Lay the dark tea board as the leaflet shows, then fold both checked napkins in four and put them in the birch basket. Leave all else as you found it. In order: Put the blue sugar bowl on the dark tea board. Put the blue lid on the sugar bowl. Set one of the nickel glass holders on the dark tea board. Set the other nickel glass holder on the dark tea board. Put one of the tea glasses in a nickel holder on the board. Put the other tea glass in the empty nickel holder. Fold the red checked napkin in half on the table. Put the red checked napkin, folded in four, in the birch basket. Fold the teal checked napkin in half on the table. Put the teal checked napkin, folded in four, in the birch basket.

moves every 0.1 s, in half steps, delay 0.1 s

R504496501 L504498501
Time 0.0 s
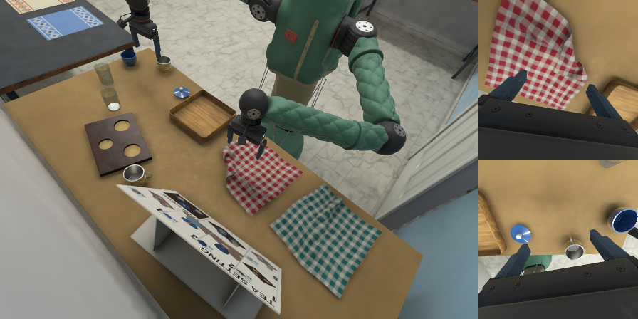C554 R416667504500600500414500552110e431581627 L523679388500600500414500552110e647651392

hold
R502496502
R499494506
R496494507500502502500
R496494509
R493494511 L502496500
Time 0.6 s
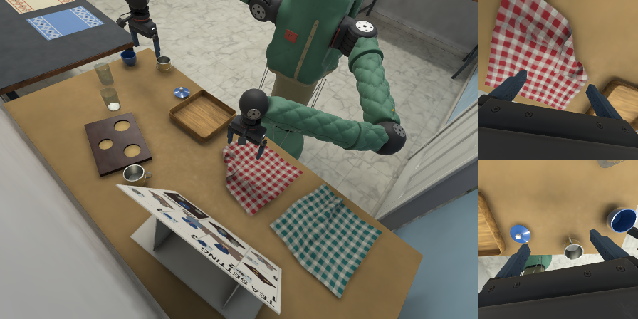C554 R415667505500600500415500552110e431581628 L523679388500600500414500552110e647651392

R491492514500502500500e500494492
R490492516500504502500e501494494
R490490518e502494498
R487492522500504502500e502498500
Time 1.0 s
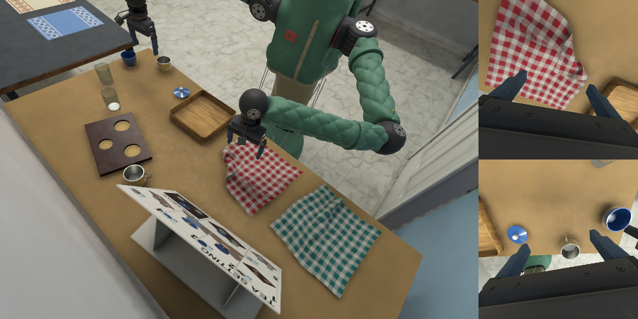C554 R413666507499600499416499554110e432581631 L523679388500600500414500552110e646651392

R483490521500504502500e502498500
R482492525500504502500e502500502
R482490527500504502500e501500504
R484490527500506502500e502500509
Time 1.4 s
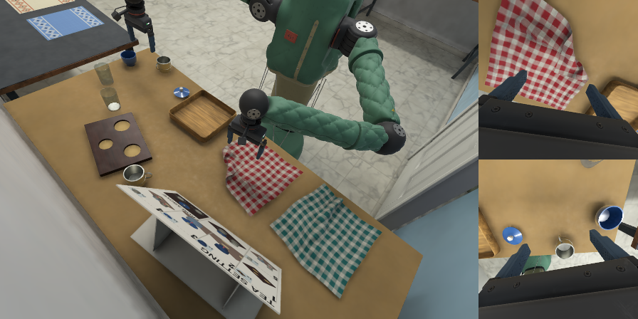C554 R409665512498600499417499556110e433582635 L523679388500600500414500552110e646651392

R481490529500506502500e503502507
R481490531500504502500e502504509
R480492532500504502500e502504509
R478494534500506502500
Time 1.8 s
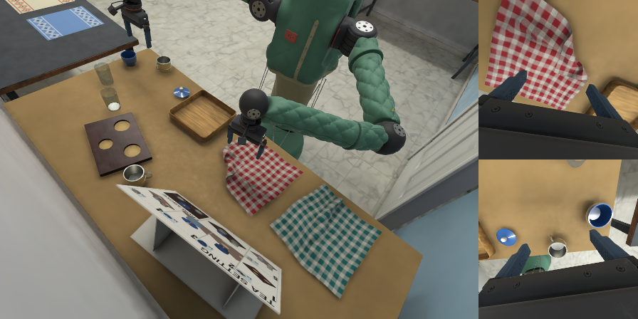C554 R404663519497600499419498559110e435584642 L523679388500600500414500552110e646651392

R478494534500506502500
R479494536500506502500
R479496536500506502500
R479498536500506500500
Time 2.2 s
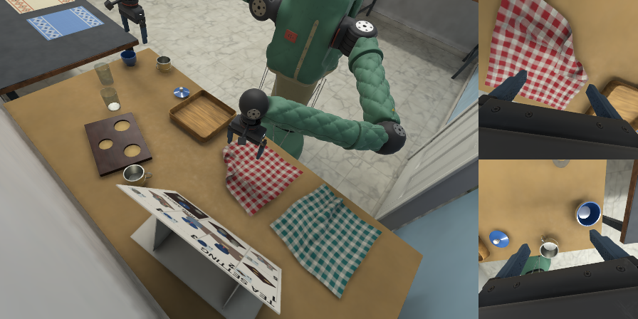C554 R399663525496600498422498562110e436587647 L523679388500600500414500552110e646651392

R481498537500506500500
R484500535500506502500
R484502535500506502500e497524512
R484502535500506500500e495534515
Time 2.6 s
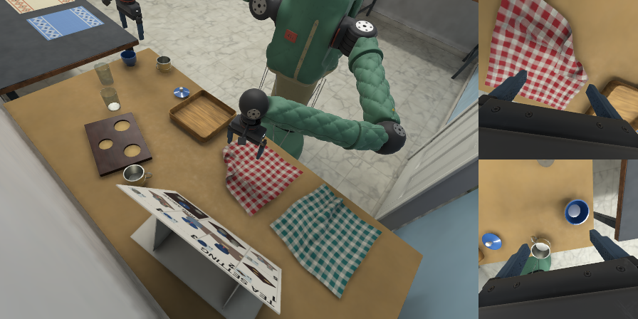C554 R394664533495600498425498566110e439590654 L523679388500600500414500552110e647651392

R484504533500504500500e493536513
R484508533500504500500e493538513
R485510529498504500500e493542513
R488508528498504498500e492544510
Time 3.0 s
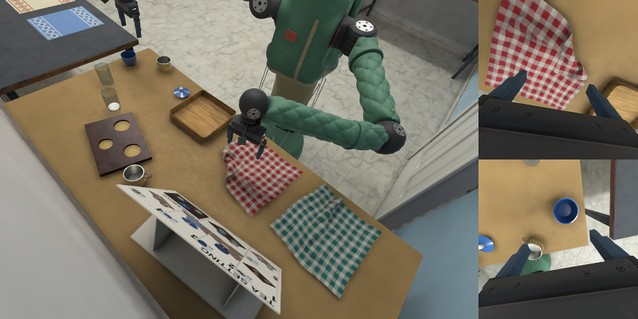C554 R390666540496600497427499569110e440594658 L523679388500600500414500552110e647651392

R488510526500504498500e490546508
R488512524500504500500e488550508
R491514523500504500500e488552508
R491512521498502498500e488552506
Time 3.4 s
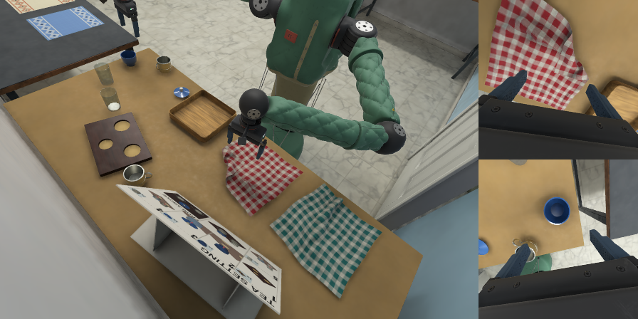C554 R386669546497600496430500571110e440602664 L523679388500600500414500552110e647651392

R494514517498502498500e487556503
R493514513e485556501
R493516513500502498500e484552496
R496516509e485548495
